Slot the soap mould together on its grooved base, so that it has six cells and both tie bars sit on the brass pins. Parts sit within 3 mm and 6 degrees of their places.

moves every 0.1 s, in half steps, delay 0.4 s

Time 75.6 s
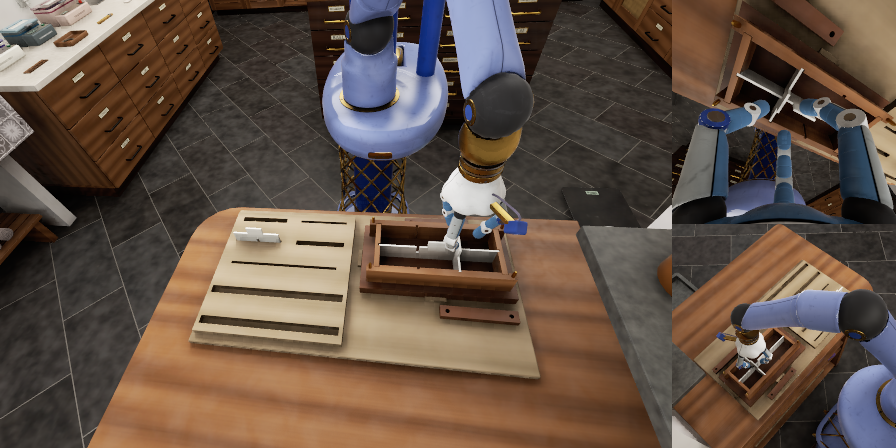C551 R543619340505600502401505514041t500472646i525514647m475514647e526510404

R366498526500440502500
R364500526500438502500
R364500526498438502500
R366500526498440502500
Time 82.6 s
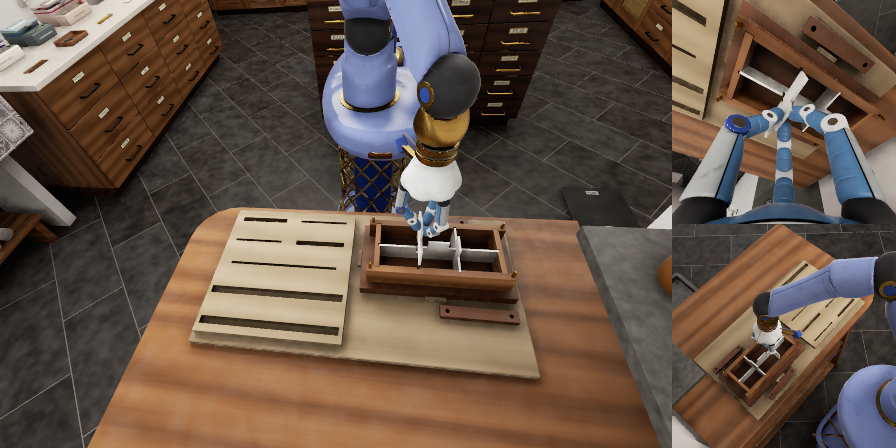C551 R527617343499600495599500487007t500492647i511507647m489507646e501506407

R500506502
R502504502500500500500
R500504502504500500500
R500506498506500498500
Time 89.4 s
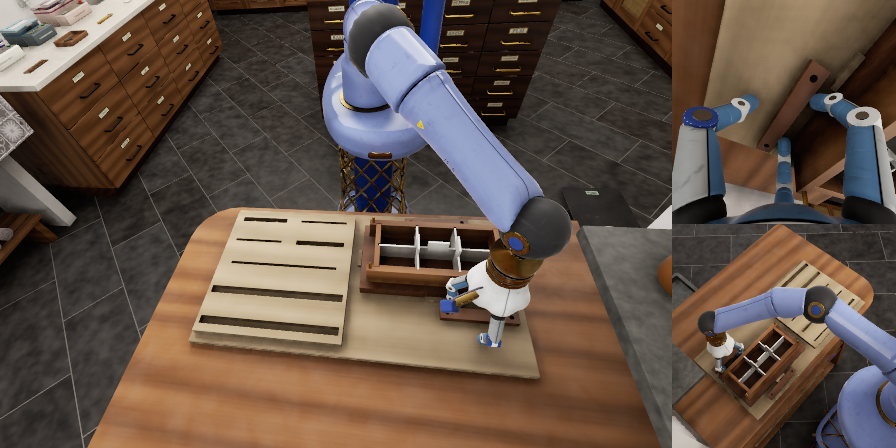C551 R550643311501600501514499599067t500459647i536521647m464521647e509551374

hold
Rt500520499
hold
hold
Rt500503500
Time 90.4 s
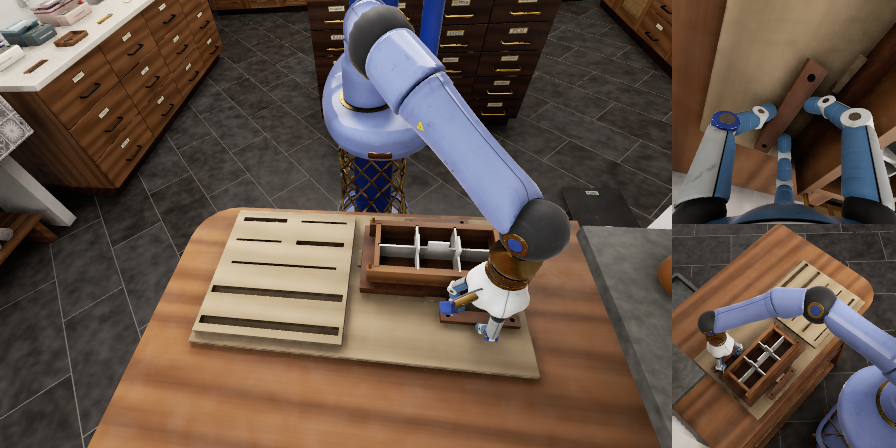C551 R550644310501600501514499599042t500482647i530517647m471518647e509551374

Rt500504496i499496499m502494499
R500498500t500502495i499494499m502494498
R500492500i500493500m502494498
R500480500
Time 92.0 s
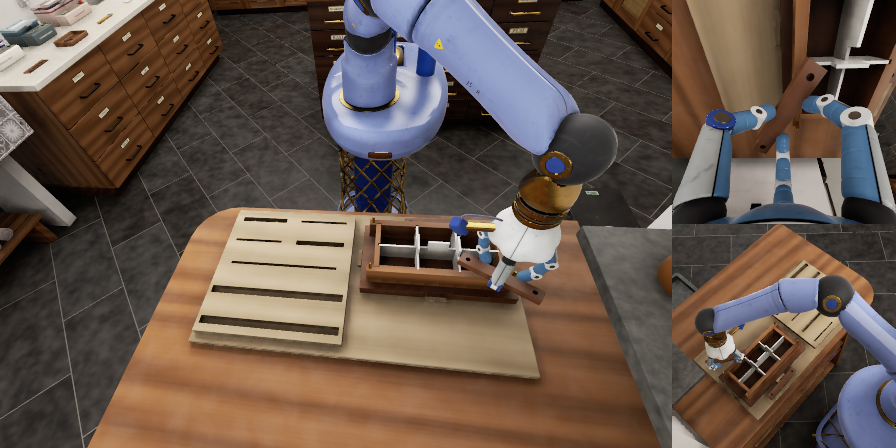C551 R557622321500600499570500572041t500481645i530514646m471515646e510533382

R520500531502554498500
R511502515500528498500
R504502506500510500500
hold
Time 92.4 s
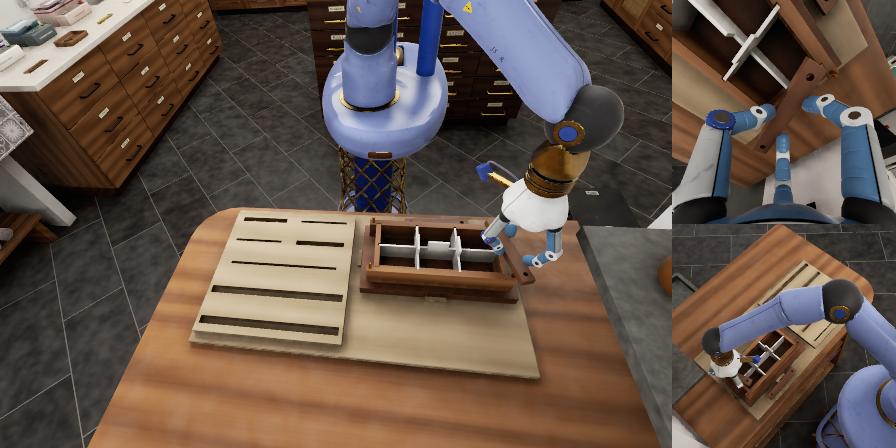C551 R565623334500600500600500507041t500481645i530514646m471515646e518523389

R500500500502500500500
hold
hold
R500504500500500494500
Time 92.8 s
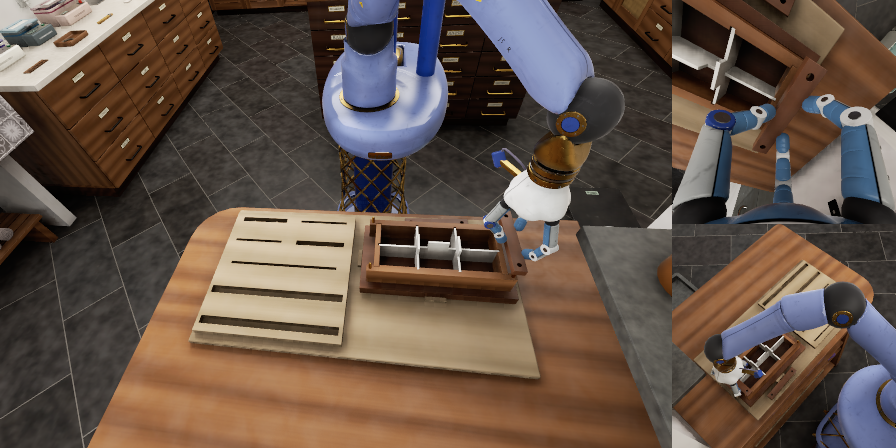C551 R567623338501600500599499487041t500481645i530514646m471515646e520520392

R500510498501502488500
R500510498
R500510500
R502510502
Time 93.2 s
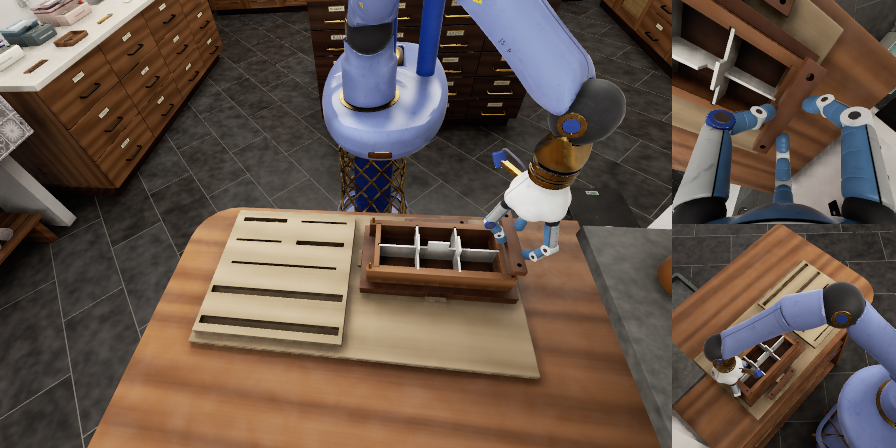C551 R567623337501600501599499487041t500481645i530514646m471515646e521521391

R500510500
R498512500
R500512500
R500512500
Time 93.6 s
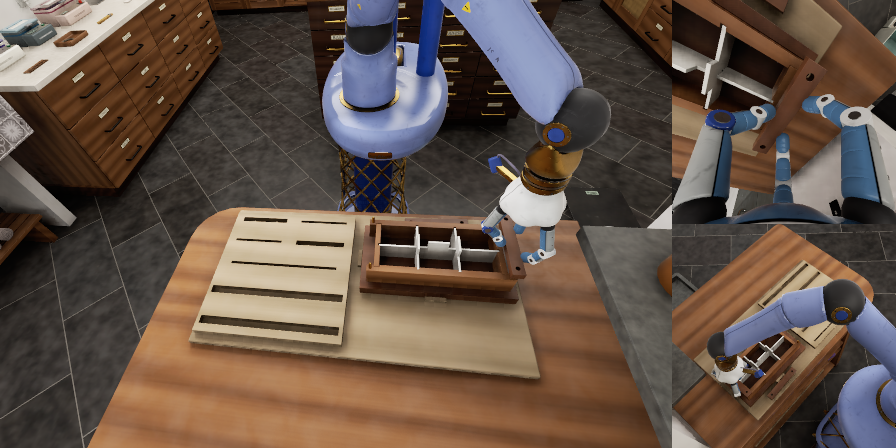C551 R567625337506600501599494486041t500481645i530514646m471515646e518521390

R500512500
hold
hold
hold
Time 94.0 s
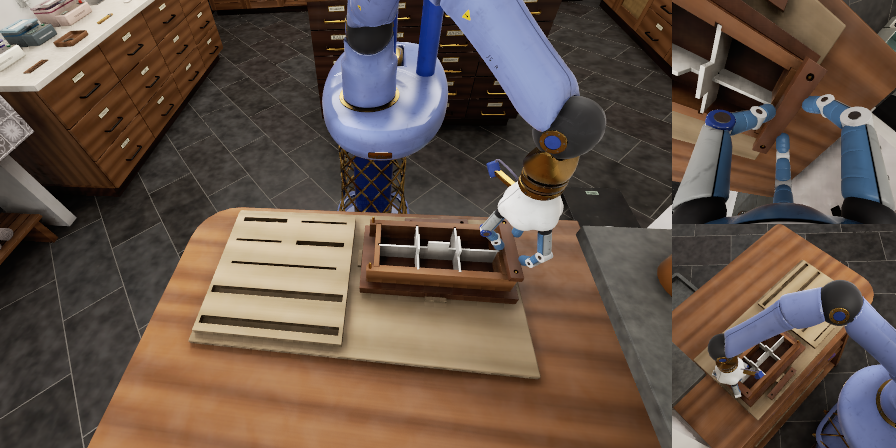C551 R567628337506600501599494486041t500481645i530514646m471515646e519523389

Rt500502502i500502500m500502501
R500498500t500501500i500501500m500501500
Rt500500499i501500500
R500498500t500498499m499499500
R500496500t500498499i502500500m498500500
R500494500t500497500i503501500m497500500
R500488500t500492500i505503500m494503500
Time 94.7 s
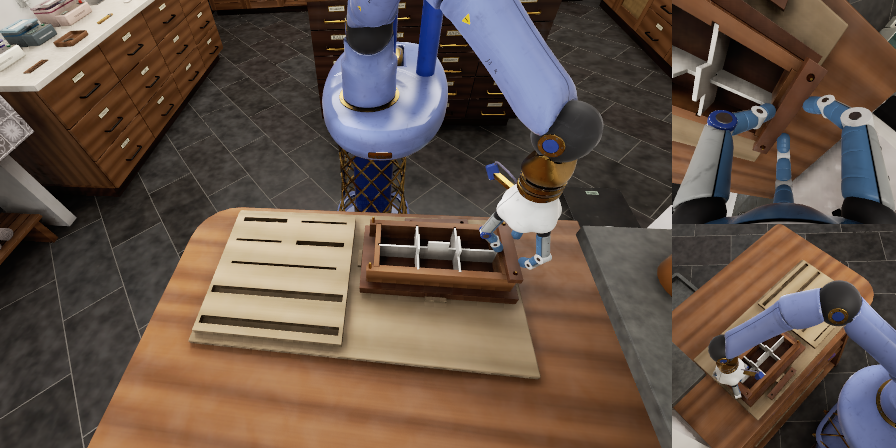C551 R567629337506600501599494486042t500480646i530516646m471517646e519523389

R500480500t500482501i509506500m490506500
R500462500t500478501i513509500m486509500
R498448504500502500500t500477501i515511500m484510500
R493456514500512500500t500479501i516511500m483511500
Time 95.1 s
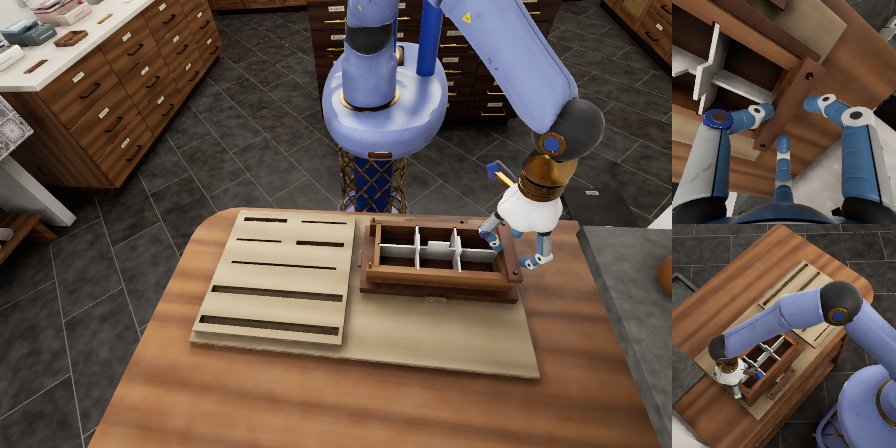C551 R567628337506600501599494486045t500478645i531516646m470516646e519523389

R484474525500526500500t500481500i516510500m484510500
R469490548500554502500t500482500i516510500m484510500
R456496573502578502500t500482500i516509500m484510500
R449498589502594502500t500483501i513507500m488507500
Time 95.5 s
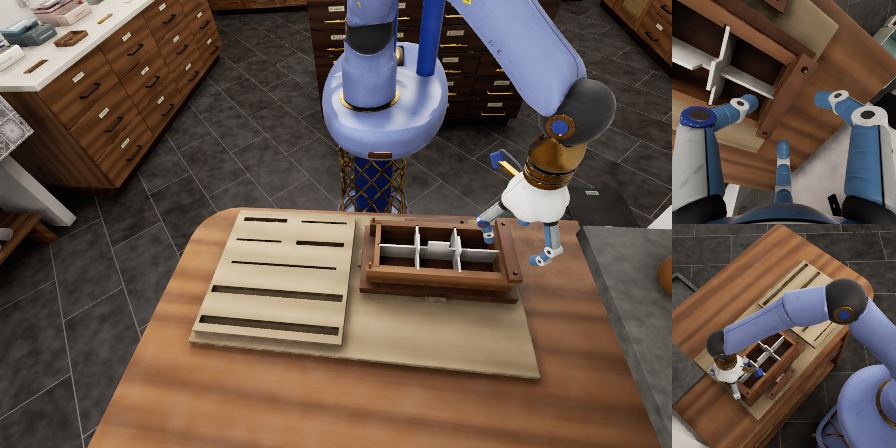C551 R567621337506600501599494485081t500455646i544524647m456524646e518519392

R444502593504602502500t500486500
R442514595504606502500
R442528593506602502500t500498499
R449550581506590502500
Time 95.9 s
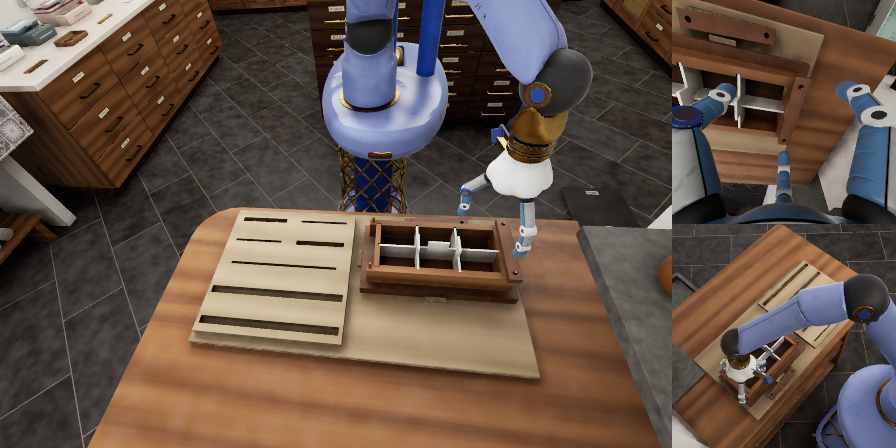C551 R561618347505600499586495450128t500431647i564537647m436537647e517510402

R460566566506572502500
R476570541504544502500
R489564517502520500500
R496546506
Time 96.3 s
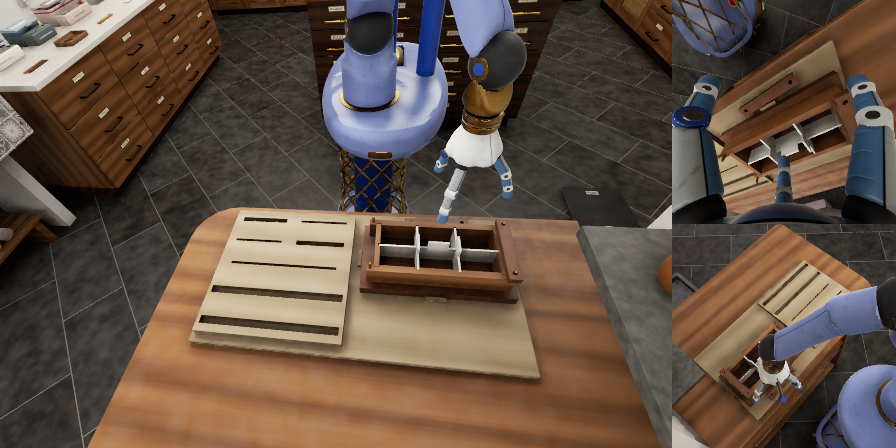C551 R549621367502600498527498404142t500418647i572541647m429541646e518500417

R498524502
R500508502
hold
hold
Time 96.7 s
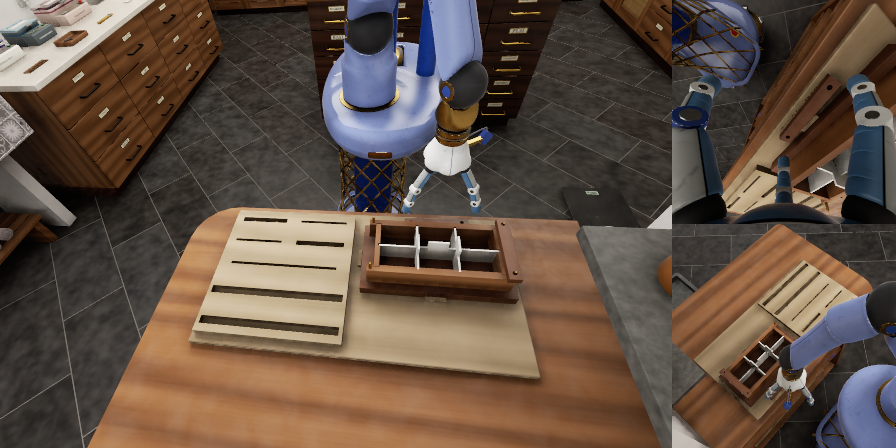C551 R543635377501600500491500400142t500418646i571541647m429541647e521503413

Rt500493497i507504496m494504497
Rt500480489i512507493m488507493
Rt500472481
Rt500478483
hold
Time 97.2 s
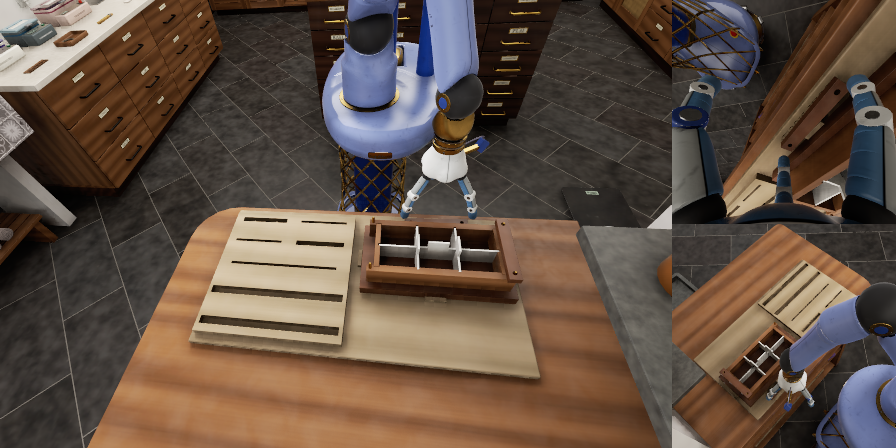C551 R542638377501600500491500400142t500418646i571541647m429541647e522504411

hold
hold
hold
hold
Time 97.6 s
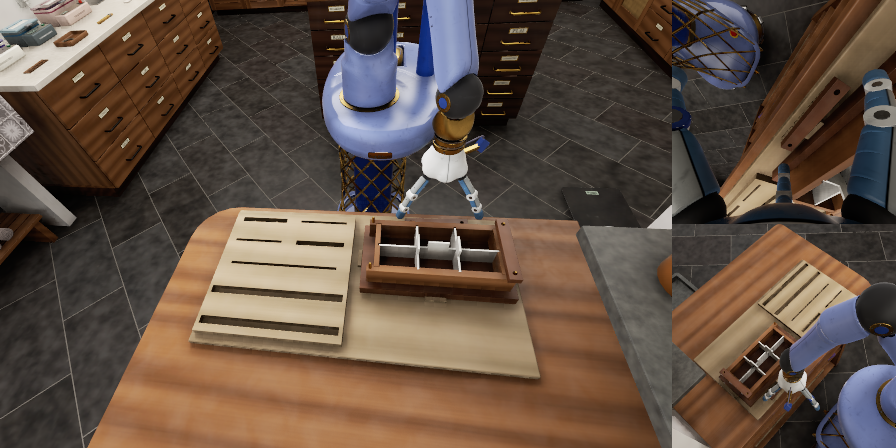C551 R542638377501600500491500400142t500392630i582547641m418547640e522504411

R500504498
R498512498
R498522498
R500530500
R500524500
R500516500
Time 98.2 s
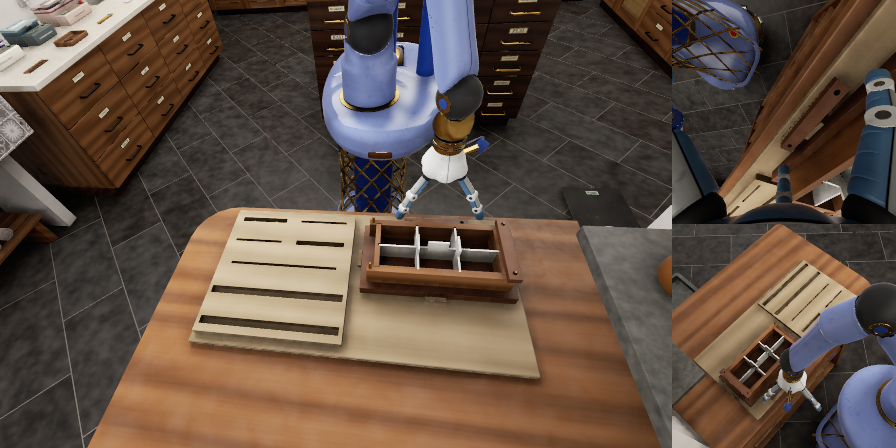C551 R542639377501600500491500400142t500390627i583548640m417548640e522504411

hold
hold
hold
Ri490495506m510494506
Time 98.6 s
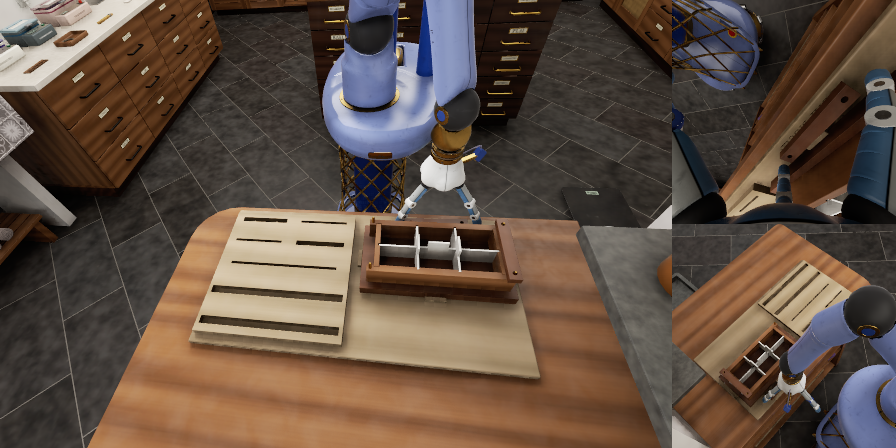C551 R542644377500600500490501400142t500390627i583548640m417548640e524507407

hold
Rm508495505
Rm504498502
Ri495497501m505498502
Ri496498500m507497503
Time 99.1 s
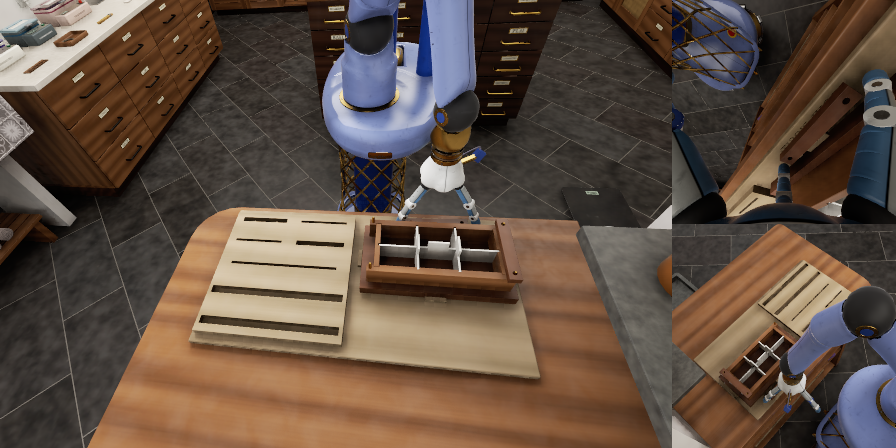C551 R542645377501600500491500400142t500390627i579546643m421545642e525508406

Rm509496504
Ri493499502m511496505
Ri491499503m512496505
Ri489499505m512497505
hold
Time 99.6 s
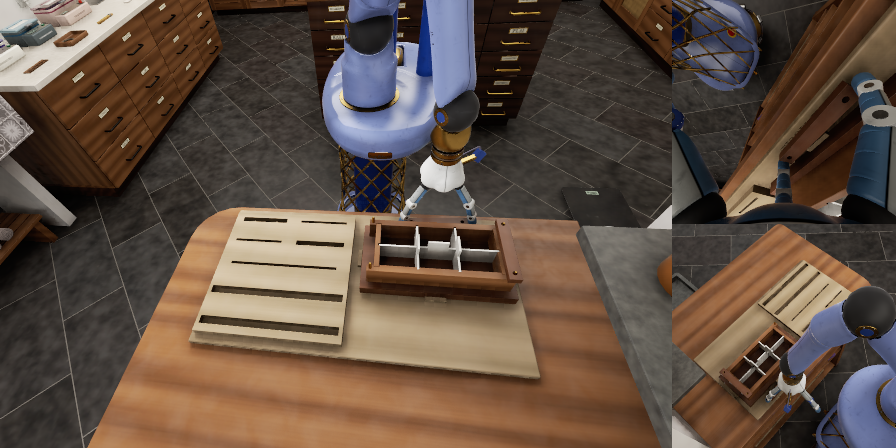C551 R542645377500600500491500400142t500390627i575542644m425542645e525508406

hold
R500494500
R498486500
R498464500i497499501m501501499
R498442500i495499502m501502498
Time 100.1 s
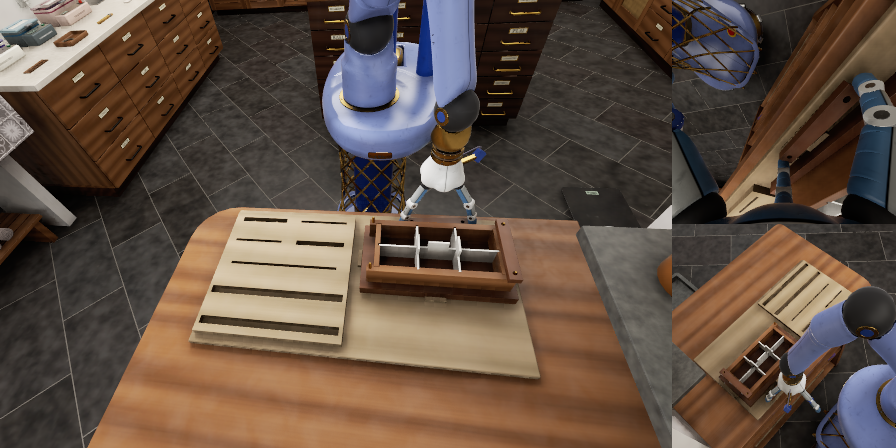C551 R542644377500600500491500400142t500390627i575543644m426542646e525508406

R494426498500496500500i493498503m501503498
R485422491500486500500i491498504m504503500
R459436476500464502500i490498504m506501502
R434456460502442502500i490499504m509499505
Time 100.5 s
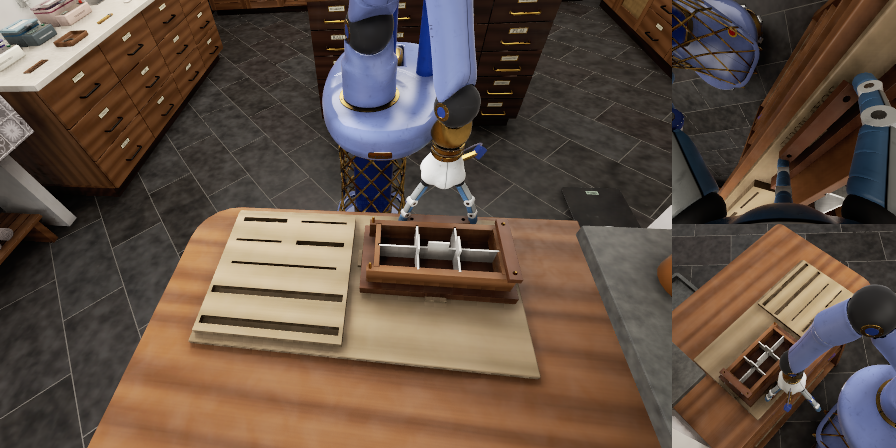C551 R542641377500600500491500400142t500390627i575543644m426541646e523506409

R411478445502422500500
R396492434500408500500
R390500431500402502500e428522468
R390500433500402502500
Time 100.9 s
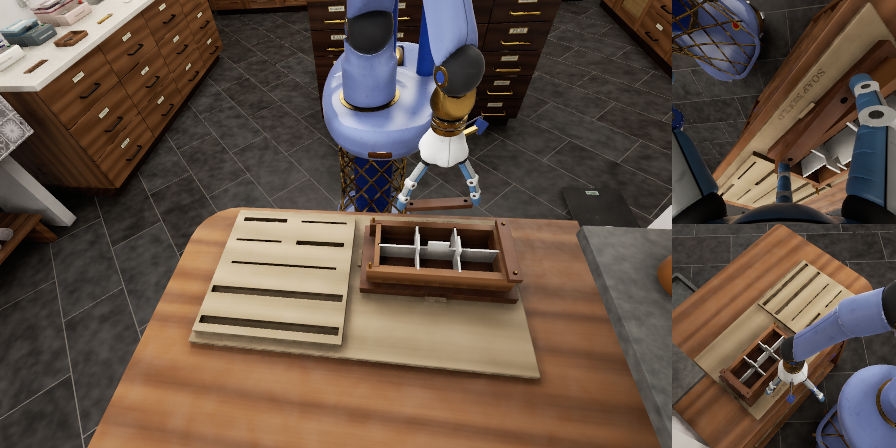C551 R538626374500600499504499400142t500390627i573541646m424545643e516499420

R392500435500404502500
R399500440500410502500
R423500453500430500500
R448502467498452500500
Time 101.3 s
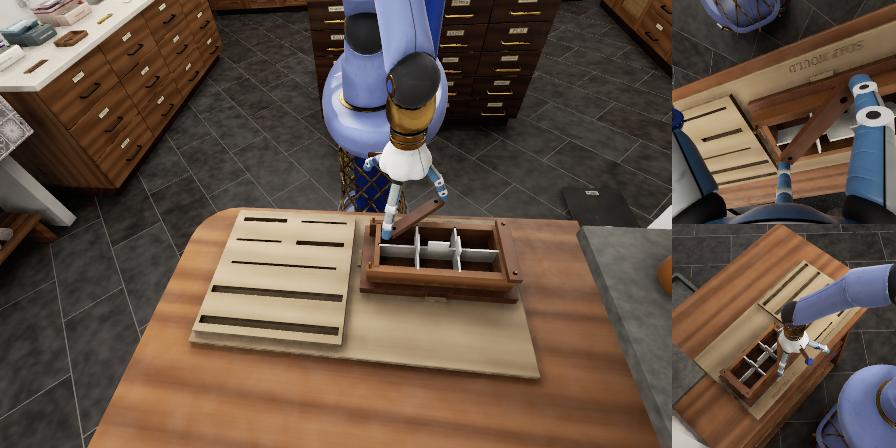C551 R518623361501600500563500422142t500390627i573542646m424545644e503501415

R473504482498474502500
R490506493
hold
R500502500
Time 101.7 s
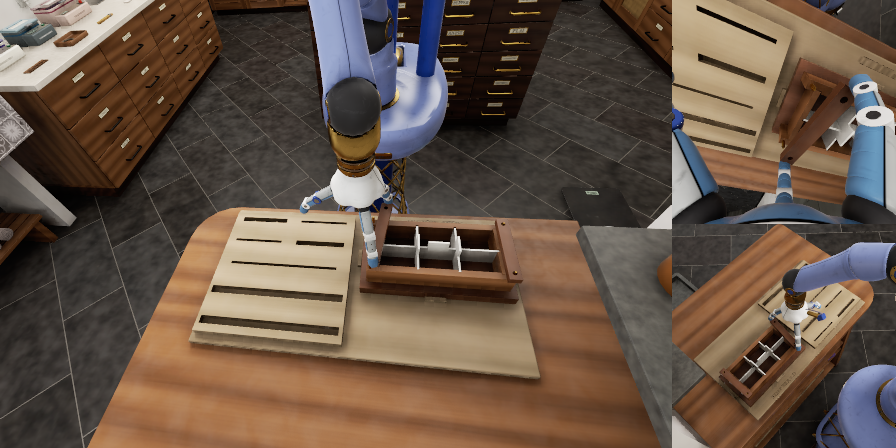C551 R497623349501600502597499475142t500390627i573542646m424545644e488507410

hold
hold
R504500502500502504500
R506502504502504506500
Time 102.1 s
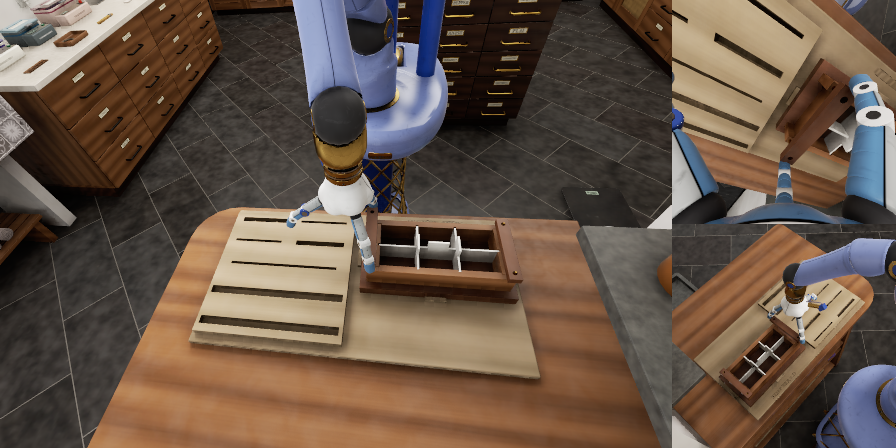C551 R494624346501600501599499486142t500390627i573542646m424545644e486509408

R504506504
R500510502
R500510500
R500510500
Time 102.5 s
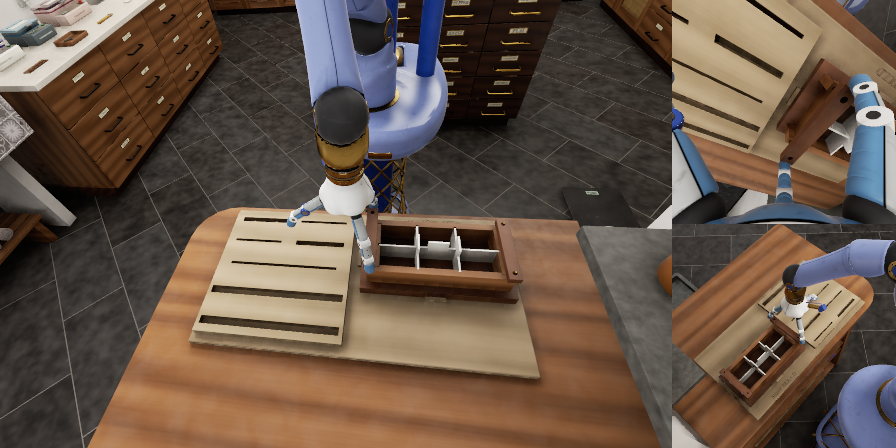C551 R494624347499600501599501485142t500390627i573542646m424545644e486509408

R500512500
R500514500
R502512500
R500510500
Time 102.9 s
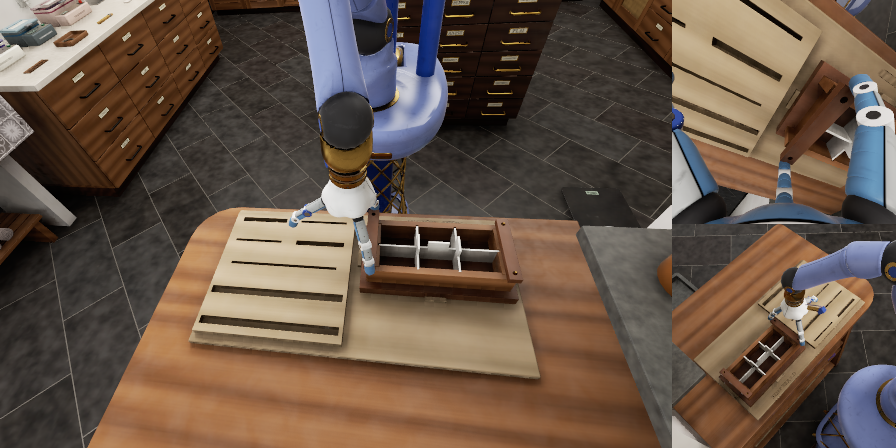C551 R494626347498600501599502484142t500390627i573542646m424545644e487510407

R500506500
hold
hold
Ri513507492m491505494
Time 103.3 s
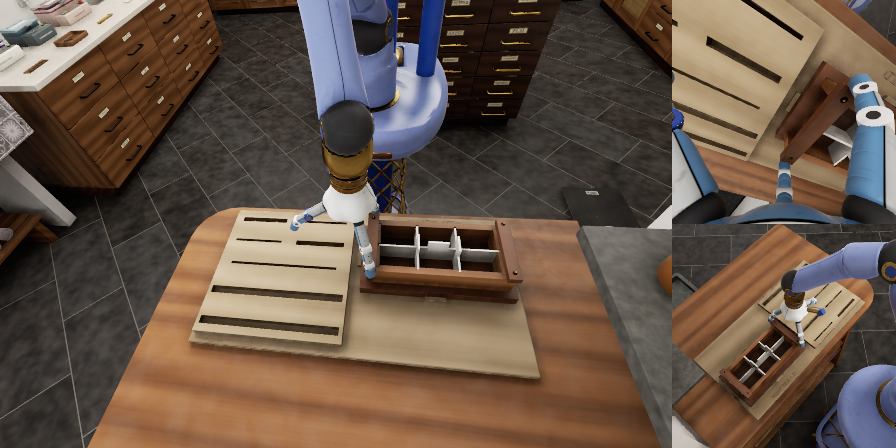C551 R494629347498600502599502484142t500390627i573542646m424545644e487511406

Ri519511487m486508490
Ri520512485m482510486
Ri508505494m494503496
Ri497498502m503497502
Ri493496505m508495506
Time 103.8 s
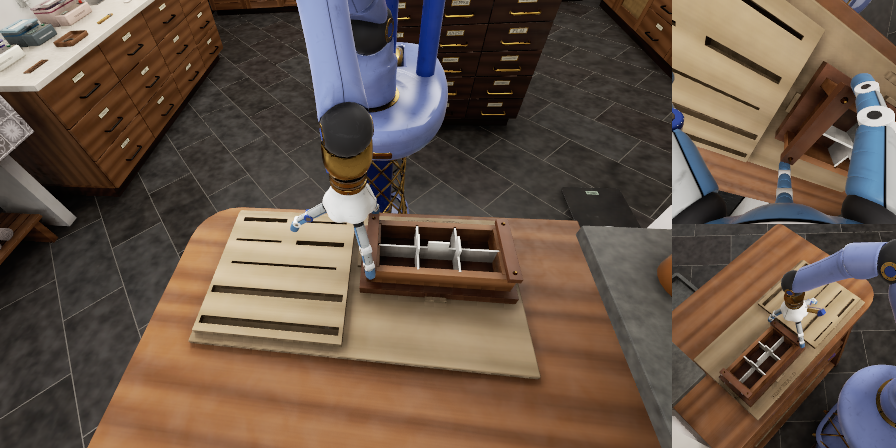C551 R494629347498600502599502484142t500390627i577545644m421547642e487511405

hold
Ri496498502m503498502
hold
hold
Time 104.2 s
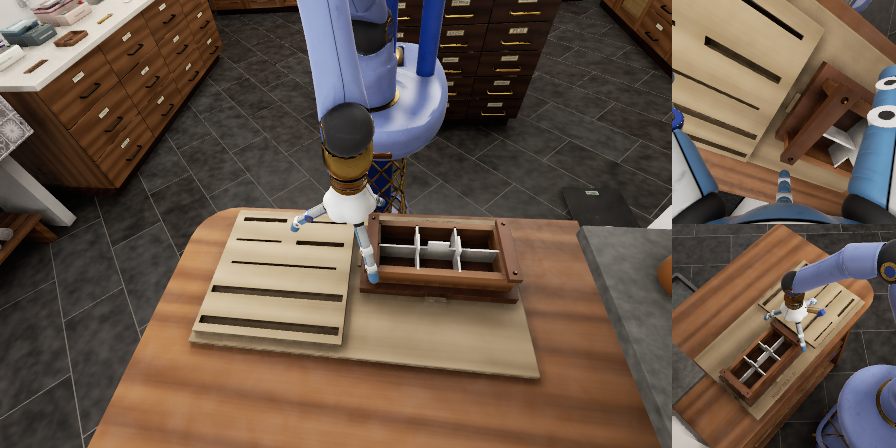C551 R494629347498600501599502484142t500390627i588551636m413551637e487511405

R500492500
R500480500
R500454500
R500428500
R500412502
R504408504
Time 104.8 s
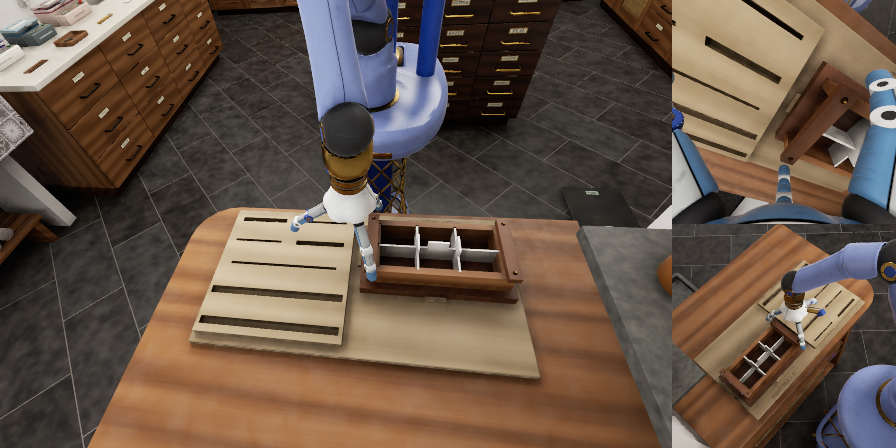C551 R494629347498600501599502484142t500390627i583548639m417548639e487511405

R523416515
R546432531500500498500
R569456546500500496500
R581480553500500496500
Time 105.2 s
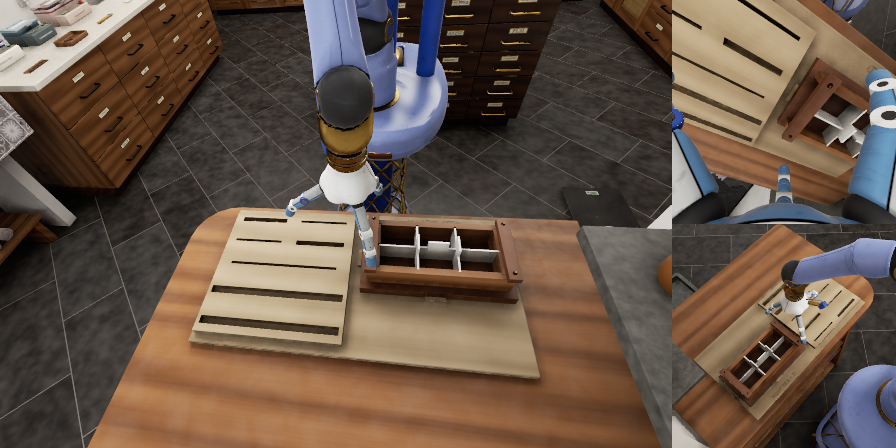C551 R494615347498600501599502484142t500390627i583548639m417548639e489505413

R564494542500500496500
R537500524
R515500511
hold
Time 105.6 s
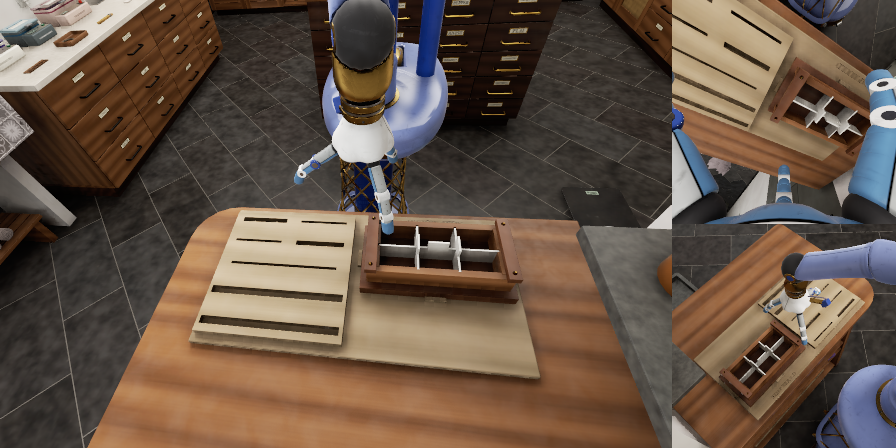C551 R503601353499600500599501484142t500390627i583548639m417548639e496498423

hold
hold
hold
hold
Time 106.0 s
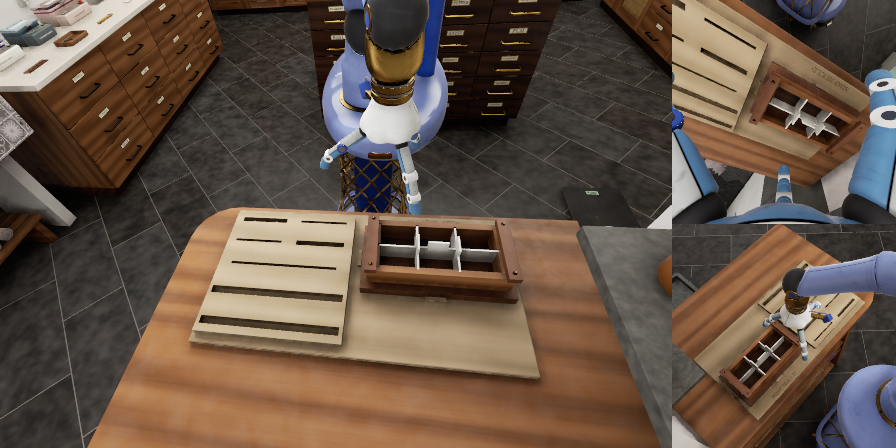C551 R512600359500600500599500484142t500390627i583548639m417548639e500496428

hold
hold
hold
hold
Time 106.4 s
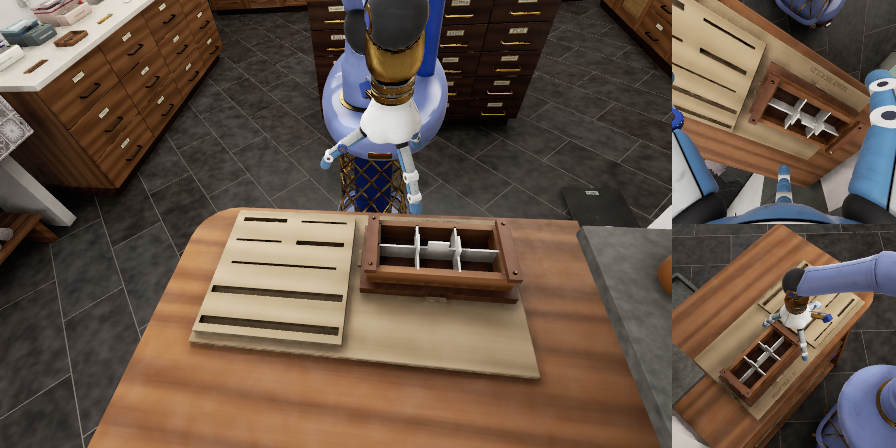C551 R512600359500600500599500484142t500390627i583548639m417548639e500496428

hold
hold
hold
hold
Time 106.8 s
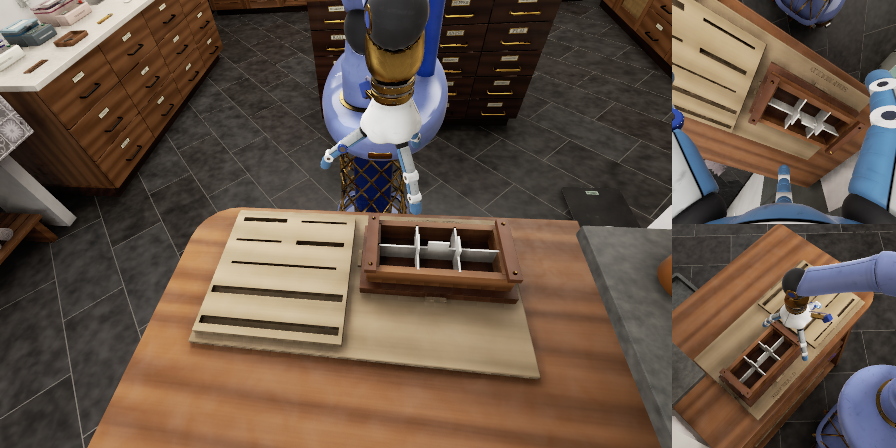C551 R512600359500600500599500484142t500390627i583548639m417548639e500496428

done
